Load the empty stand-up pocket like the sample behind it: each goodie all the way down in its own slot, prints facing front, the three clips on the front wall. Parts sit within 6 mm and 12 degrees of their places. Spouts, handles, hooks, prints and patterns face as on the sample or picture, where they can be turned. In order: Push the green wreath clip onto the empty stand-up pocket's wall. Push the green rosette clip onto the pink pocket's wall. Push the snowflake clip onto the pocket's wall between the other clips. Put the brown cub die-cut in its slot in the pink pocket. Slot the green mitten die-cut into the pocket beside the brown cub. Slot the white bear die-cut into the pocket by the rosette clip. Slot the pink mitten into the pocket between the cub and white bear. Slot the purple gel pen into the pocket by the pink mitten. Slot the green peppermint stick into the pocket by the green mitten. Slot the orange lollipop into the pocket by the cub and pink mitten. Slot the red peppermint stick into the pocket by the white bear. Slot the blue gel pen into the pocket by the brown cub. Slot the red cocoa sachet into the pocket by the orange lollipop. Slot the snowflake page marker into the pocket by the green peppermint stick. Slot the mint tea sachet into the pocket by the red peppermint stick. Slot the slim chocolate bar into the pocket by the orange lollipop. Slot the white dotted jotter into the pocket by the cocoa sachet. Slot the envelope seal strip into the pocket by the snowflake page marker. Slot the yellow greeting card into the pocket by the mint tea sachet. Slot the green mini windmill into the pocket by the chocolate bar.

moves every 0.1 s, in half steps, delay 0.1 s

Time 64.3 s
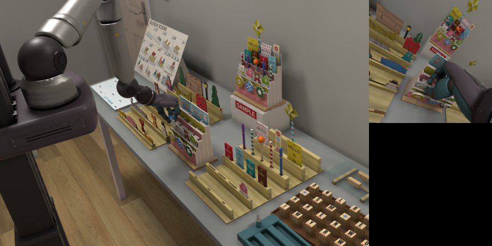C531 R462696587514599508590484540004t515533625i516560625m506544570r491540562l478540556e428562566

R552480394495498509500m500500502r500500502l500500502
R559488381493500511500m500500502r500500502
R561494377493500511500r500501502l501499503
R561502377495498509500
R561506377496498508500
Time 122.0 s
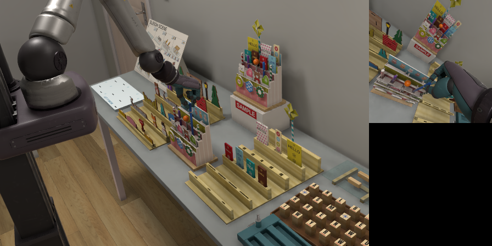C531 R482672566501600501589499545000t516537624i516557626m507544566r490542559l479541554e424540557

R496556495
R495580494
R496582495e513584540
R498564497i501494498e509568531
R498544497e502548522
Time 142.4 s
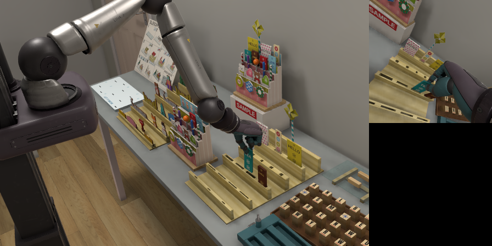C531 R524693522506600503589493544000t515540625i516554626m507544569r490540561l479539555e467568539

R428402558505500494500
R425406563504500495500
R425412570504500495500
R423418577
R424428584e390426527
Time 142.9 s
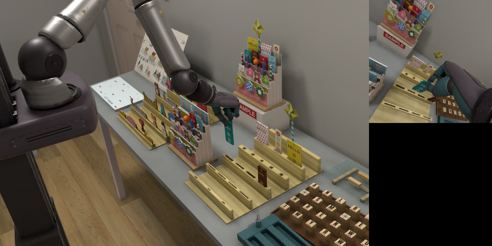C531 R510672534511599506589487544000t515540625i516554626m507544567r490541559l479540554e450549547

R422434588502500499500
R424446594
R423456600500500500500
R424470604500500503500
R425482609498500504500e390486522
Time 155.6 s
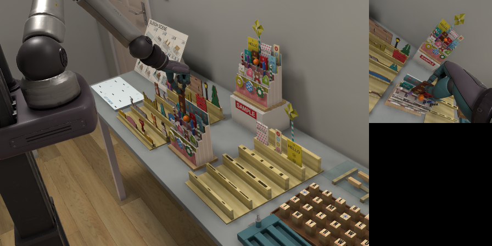C531 R475666584505600503590494544000t515537624i516554626m506545564r490541558l478541552e397545564

R501526489505504491500
R509532488
R515534491
R512532496
R506528498
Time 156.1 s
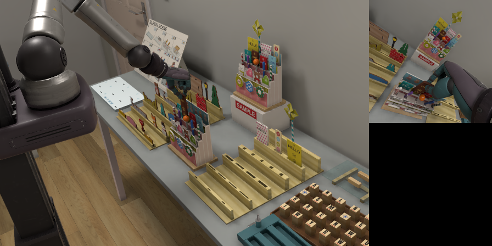C531 R476672583510599506590489541000t515537624i516554626m506545564r490541558l478541552e392555569

R500520497
hold
hold
R499500498
hold
hold
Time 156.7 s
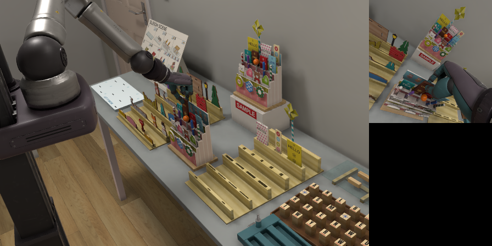C531 R477676583510599506590489541000t515537624i516554626m506545564r490541558l478541552e393559571

R495510496505500494500
R492524493509500485500
R491534492512500480500
R492536493511500479500
R494530495509500483500t502506498r499501499e428604502
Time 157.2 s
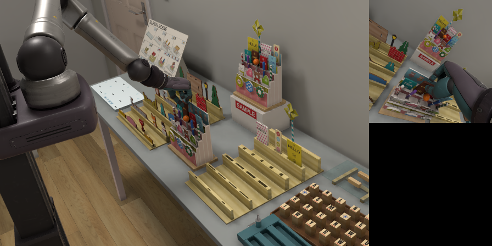C531 R476680583517598510589480540000t515537624i516554626m506545564r490541558l478541552e386568573

R495526494507500487500e443580498
hold
hold
R500502497502500499500
hold
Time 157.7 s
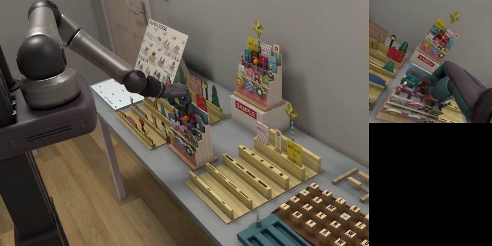C531 R475684582524596514587472540000t515537624i516554626m506545564r490542557l478541552e377583573

hold
R499498498
Rt501503499i501496499
R498498497t500501500i500499500
R498496497t500498500i500502500
R498494497t500496500i499504499
R496488495t500491500i499510499m500500502r500500502l500500502
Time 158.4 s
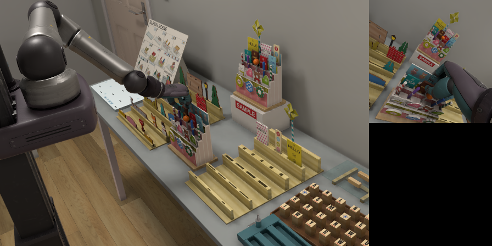C531 R475684582524596514587472539000t515535624i516556626m506545564r490542557l478541552e376583573

R495476494t500492500m500499505
R504464489498500501500m500500504r500498506l501498505
R524456482495500506500t500499500i499505500m500499506r500499504
R554456471493500513500i500501500m500500505r500500504l500500503
R582458462491500517500m500499504r500500502l500500502
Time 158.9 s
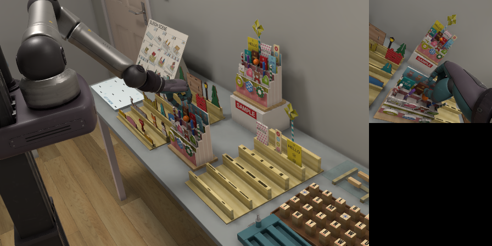C531 R477678580523597513588474540012t515527624i515565625m506544571r490541562l479539557e378577573

R605466456490498520500m500500502r500500502e670402485
R615478456488498520500r500500502
R619494458489498519500r500500502l501500501
R620508463491498515500
R620522468494498512500
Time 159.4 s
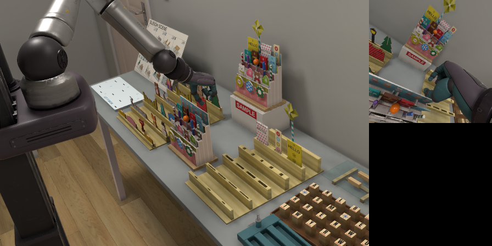C531 R499674572509599505590490542012t515528624i515566625m506543574r490541566l479539559e412559569

R618534472495498509500e644512447
R614544475496498508500e631530447
R611550477
R608554477
R604554478502498499500
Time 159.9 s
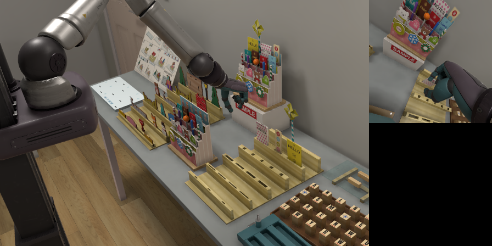C531 R523682567503600502590497544012t515528624i515566625m506543574r490541566l479539559e443560558

R594552478
R579544482502498496500
R559534485
R540524489
R522516493
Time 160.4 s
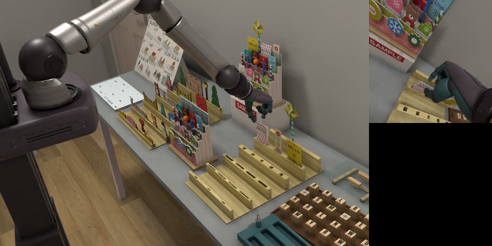C531 R541692564504600502589496545012t515528624i515566625m506543574r490541566l479539559e460572548

hold
hold
hold
hold
R499514493502500499500e496520508
R500526490t500504500i500496500e496534511
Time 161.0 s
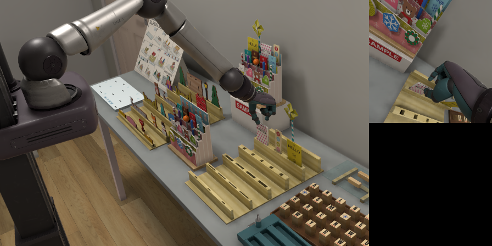C531 R543694563504600502589495545012t515528624i515566625m506543574r490541566l479539559e463575546

R498532491e496538511
R498524494i500495500e499530506
Rt500503500i500495500e500516503
R498504497i500495500
Rt500503500i501495500
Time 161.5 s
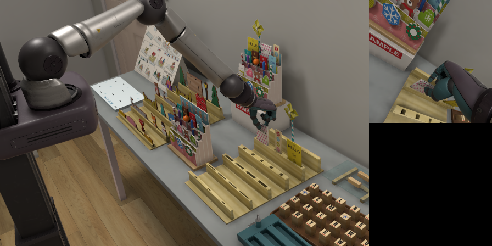C531 R543699562504600503589495545005t515532624i515561625m506543574r490541566l479539559e462581548

Rt500503500i501495500
Rt500503500i501495500
R500496497t500503501i501495500
R500486497t500501500i500498499
R498474497t500505498i500494497m500500499r500500499l500500499
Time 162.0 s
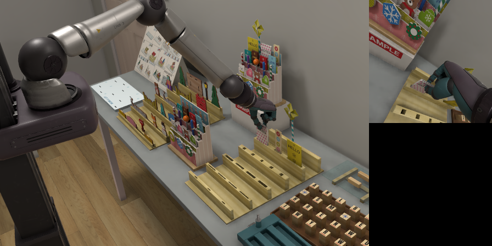C531 R543699562505600503589495545000t515535624i517555626m506543574r490541566l479539559e462581548

R498454497t501507497i501493496m500500497r500500497l500500497
R493436498t501512497i501494498
R472422504500500497500i501493498m500500497r500500497
R445416510502500496500t501510498m500500497r500500497l501501498
R418416518504500495500t501508498i502489497m500500497l501501498
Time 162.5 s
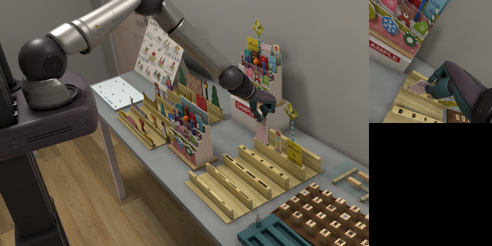C531 R543690562505600503589494544000t515537624i516554626m506543571r490541563l478539556e461572548

R405416521m500500497r500500497l501501498
R398418521502500496500m500500497l500500498e400426544
R396418520e397424534
R395418518i501493497m500501498r500501498l500501498e396420522
R395418518
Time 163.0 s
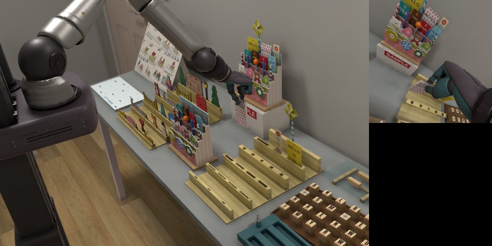C531 R524672567509600505589490544000t515535625i517552626m506544566r490541559l479540553e441555557

R394420516
R394424516500500503500
R393430515498500504500
R394438514496500505500
R403458512496500505500
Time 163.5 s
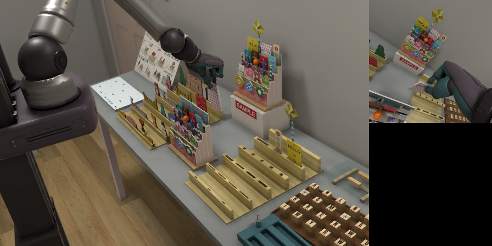C531 R501656571508600505589491544000t515534625i517551625m506545565r490542558l478541552e420538556

R417480511
R442500507498500504500
R465512504t502511497i500495499r500501499
R486510501
hold
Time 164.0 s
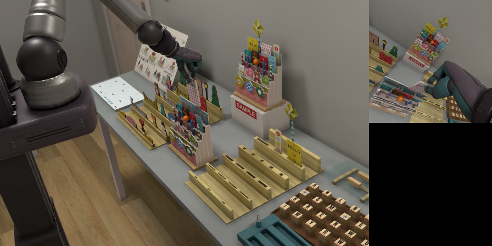C531 R486651574506600503589494544000t515535625i517551626m506545565r490542558l478541552e407531554

Rt502510497i501492497
hold
hold
hold
R499504498502498499500e493512511
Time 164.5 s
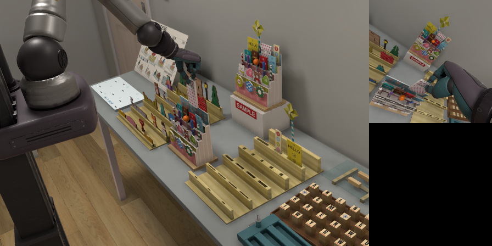C531 R485652574505600503589494544000t515537625i516554626m506545565r490542557l479541552e407531554

R500512500e492522519
R501532502
R505548504
R507562502
R507562502
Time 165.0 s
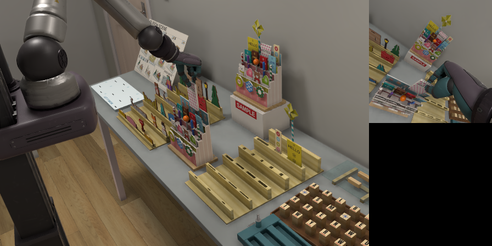C531 R485657574505600503589494545000t515537625i516554626m506545565r490542557l479541552e406537559

R503550498
R500534497
R499518496
hold
hold
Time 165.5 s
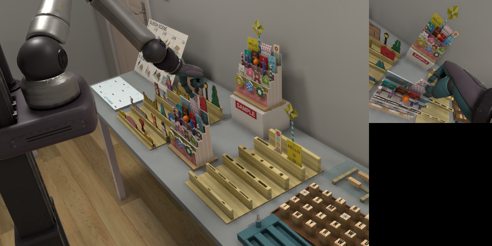C531 R486667575505600503589494545000t515537625i516554626m506545565r490542557l479541552e408547565

hold
R498524497
R495548496
R495556496
R495542496
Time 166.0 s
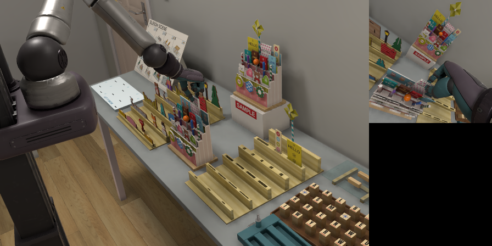C531 R486672575505600503589494545000t515537625i516554626m506545565r490542557l479541552e408551567

R498520497e494528512
hold
hold
hold
R498500497t501507498i501493498
R496498495t500502499i500498499
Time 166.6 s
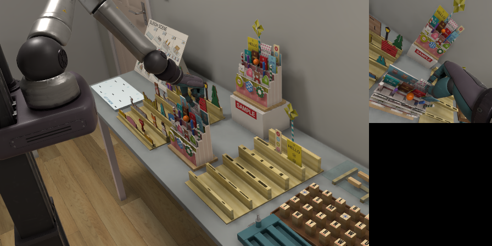C531 R486676575506600503589494545000t515537625i516554626m506545565r490542557l479541552e407557570

R496496495t500499500i500501500
R496492495t500497500i500503500
R496482495t500495500i499505500
R497470492t500498500i499503500m500500502r500500502l500499502
R511460481500500503500t500495500i499507500l500498502
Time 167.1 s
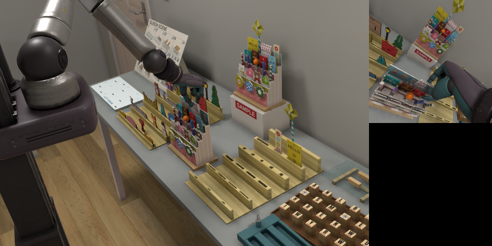C531 R485674574506600503589494545003t515533625i516558626m507545565r490542557l479541552e407556569

R532456470498500507500t500498500m500500502r500497504l501497503
R567464456496500511500i500504499m500498504r500497504l501498503
R594478448494500512500m500499505r500498504l500500505e628450436
R614494445493500511500m500500503e641472431
R621508447495500509500m500500502r500500502
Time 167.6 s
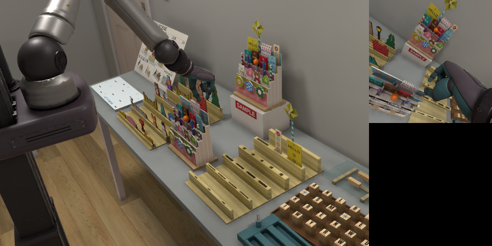C531 R496668567500600500589500545008t515530625i516563625m507543571r490539563l479539557e421544561

R622520451495500506500i500499500m500500502r500500502
R620530453
R617538452m500500502r500501501l501500501
R615542456r500501501e604554442
R613548456503500498500e592568452
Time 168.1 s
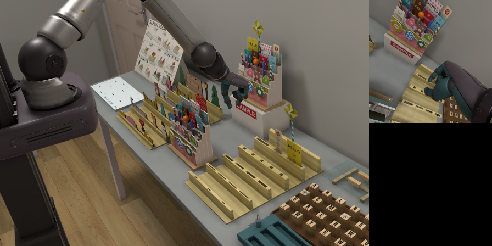C531 R522673558496600497589505545008t515530625i516563625m507543573r490540565l479539559e450546545

R611552457505500494500e581580460
R607556458505500491500e569584465
R601556460506502488500e560588469
R586550464507502489500e548582473
R568544470505500491500e537574479
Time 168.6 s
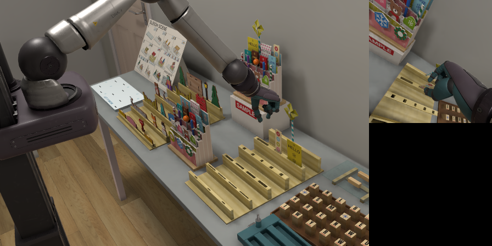C531 R545685549500600500589500545007t515530625i516562625m507543574r490540566l479539560e467561536

R547534479504500492500
R530524487
R515512493502500496500
R505504496
hold
